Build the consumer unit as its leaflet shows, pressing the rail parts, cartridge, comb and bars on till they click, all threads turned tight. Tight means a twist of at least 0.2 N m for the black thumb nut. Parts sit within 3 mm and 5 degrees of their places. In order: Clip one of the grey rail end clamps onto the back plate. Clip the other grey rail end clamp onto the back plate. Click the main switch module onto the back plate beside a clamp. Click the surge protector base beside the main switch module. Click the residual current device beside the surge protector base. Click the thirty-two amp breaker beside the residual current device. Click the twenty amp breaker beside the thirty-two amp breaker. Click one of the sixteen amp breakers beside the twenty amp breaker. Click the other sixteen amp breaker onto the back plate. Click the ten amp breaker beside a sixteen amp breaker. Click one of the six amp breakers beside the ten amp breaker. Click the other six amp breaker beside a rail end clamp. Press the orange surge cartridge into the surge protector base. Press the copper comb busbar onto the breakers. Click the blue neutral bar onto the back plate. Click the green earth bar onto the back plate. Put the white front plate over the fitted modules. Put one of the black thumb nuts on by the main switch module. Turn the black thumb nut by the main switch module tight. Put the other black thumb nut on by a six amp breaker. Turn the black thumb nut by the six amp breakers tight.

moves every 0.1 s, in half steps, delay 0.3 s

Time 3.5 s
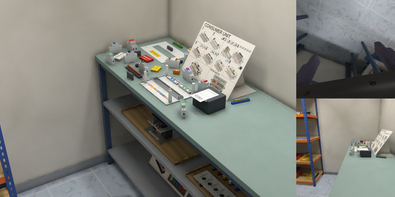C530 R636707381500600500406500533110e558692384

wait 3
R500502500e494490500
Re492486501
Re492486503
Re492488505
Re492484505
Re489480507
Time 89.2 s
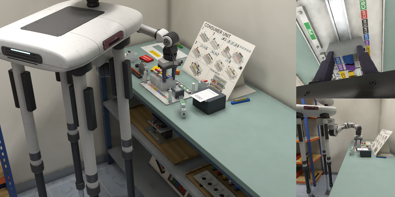C530 R522752739496600508415500448044e447683779

R500498502498500500513
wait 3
R500500502
hold
hold
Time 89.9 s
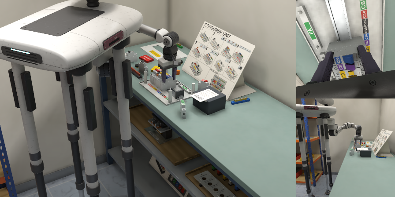C530 R522752740496600508415500448056e447683779

hold
R500476500500500500504
R498454504
R482452529
R462462558
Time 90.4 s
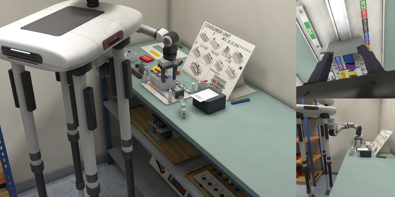C530 R522752740496600507415500448057e447683779

R444474587498502500500
R433484604496502500500
R431490612496502498500
R431492612
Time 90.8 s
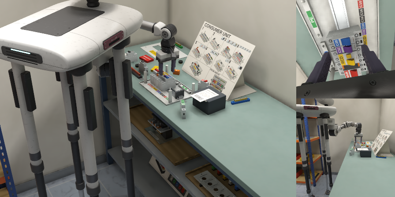C530 R519743746496600507415500448061e439680778

R431494612498502498500
R429494612
R429494612498502500500
R431492612498502500500
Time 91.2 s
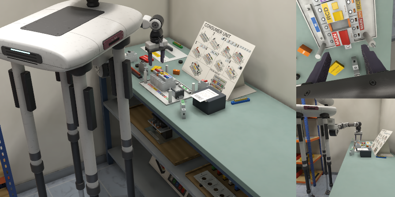C530 R504740769497600504414500449061e416686772

R431492612498502498500
R431494612
R428496614500502500500
R431498612500502500500
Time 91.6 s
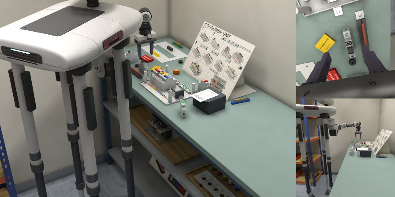C530 R489739792498600502413499450061e404690767

R439502598
R451510581500502500500
R471522550
R491534521500500500500
